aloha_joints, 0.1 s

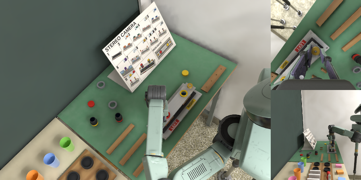R joints -65 102 68 133 66 98 -8, 545 -25 912, 0 0 -100, 90 44 0, 25. Torso joints 589. Base. Camera 323 447 2007, 30 -45 -84, -91 -40 -11
[-1.134, 1.779, 1.178, 2.317, 1.148, 1.704, -0.135, 0.21, 0.589, 0.000, 0.000, 0.000]

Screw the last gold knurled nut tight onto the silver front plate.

[-1.135, 1.777, 1.179, 2.315, 1.150, 1.707, 0.383, 0.14, 0.589, 0.000, 0.000, 0.000]
